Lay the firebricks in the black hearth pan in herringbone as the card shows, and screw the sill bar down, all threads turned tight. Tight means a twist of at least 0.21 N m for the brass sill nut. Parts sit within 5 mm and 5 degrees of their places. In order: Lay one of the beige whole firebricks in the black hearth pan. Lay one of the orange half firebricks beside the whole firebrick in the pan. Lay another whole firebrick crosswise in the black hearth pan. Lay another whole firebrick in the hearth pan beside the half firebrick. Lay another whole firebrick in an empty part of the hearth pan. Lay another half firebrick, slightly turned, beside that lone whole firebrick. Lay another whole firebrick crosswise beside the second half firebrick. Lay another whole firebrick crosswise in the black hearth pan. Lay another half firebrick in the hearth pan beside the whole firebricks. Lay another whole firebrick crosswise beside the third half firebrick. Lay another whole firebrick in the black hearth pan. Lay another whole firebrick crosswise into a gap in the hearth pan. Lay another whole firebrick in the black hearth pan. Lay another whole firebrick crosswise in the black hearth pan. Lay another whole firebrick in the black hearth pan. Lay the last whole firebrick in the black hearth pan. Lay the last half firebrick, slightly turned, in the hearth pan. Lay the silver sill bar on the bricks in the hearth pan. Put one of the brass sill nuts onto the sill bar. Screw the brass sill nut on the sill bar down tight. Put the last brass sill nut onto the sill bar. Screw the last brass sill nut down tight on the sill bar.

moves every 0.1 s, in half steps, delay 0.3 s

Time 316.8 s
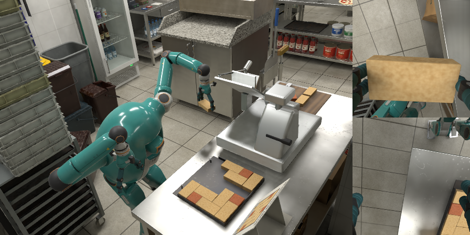C534 R421732485500600500548500588126t500425646i512574647m488574647e358709467 L515756655500600500550500413106t500564645i512441647m488441647e462694708

B499476500
B499478500
B499480500
B499483500
B499486500
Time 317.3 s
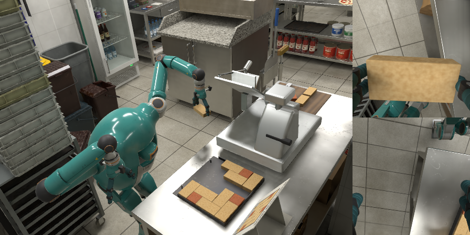C534 R413732473500600501548500588126t500425646i512574647m488574647e350709455 L508756643500600501550500413106t500564645i512441647m488441647e454694696

B500488500
B500491500
B500493500
B500496500
hold
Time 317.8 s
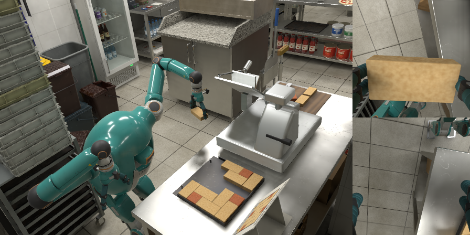C534 R409732466500600501548500588126t500425646i512574647m488574647e346709448 L504756637500600501550500413106t500564645i512441647m488441647e450694689

hold
hold
hold
hold
L501498478
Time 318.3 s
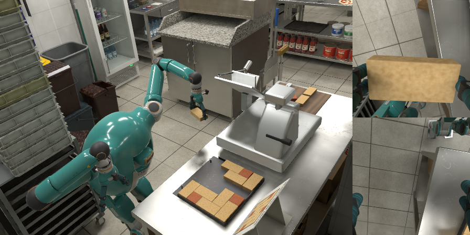C534 R409732466500600500548500588126t500425646i512574647m488574647e346709447 L503756636500600500550500413106t500564645i512441647m488441647e450694688

L507498454500498500500
L511500424500494500500
L514500401500492500500
L516502395500494500500
L518504401498494500500
